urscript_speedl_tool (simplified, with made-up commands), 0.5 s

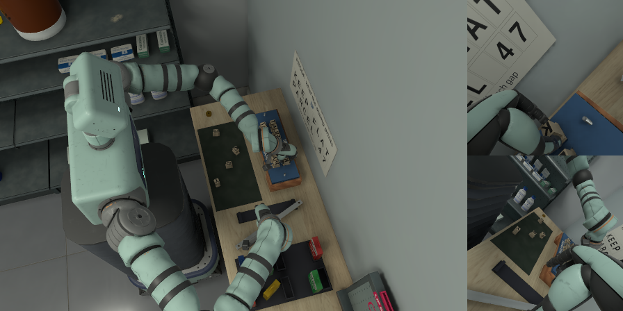R 36 1143 355, 0 100 0, -16 0 99, 60, tips 13 -11 103, 13 88 104, 5 36 63. L 138 1234 606, 0 100 0, -97 0 -24, 7, tips 13 -25 104, 13 -52 105, 6 -38 53. Base. Camera 1321, -4 89 45, 100 4 0

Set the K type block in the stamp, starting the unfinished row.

right: speedl(in_tool([0.000, 0.000, 0.000, 0.00, 0.00, 0.00]), a=5)
right: rq_move(65)
right: set_thumb([0.000, 0.000, 0.000])
right: set_index([0.000, 0.000, 0.000])
right: set_middle([0.000, 0.000, 0.000])
left: speedl(in_tool([-0.001, 0.000, 0.015, 0.00, 0.00, 0.00]), a=5)
left: rq_move(255)
left: set_thumb([-0.001, 0.010, 0.003])
left: set_index([-0.002, -0.011, 0.004])
left: set_middle([0.000, 0.000, 0.000])
set_base([0.000, 0.000, 0.000])
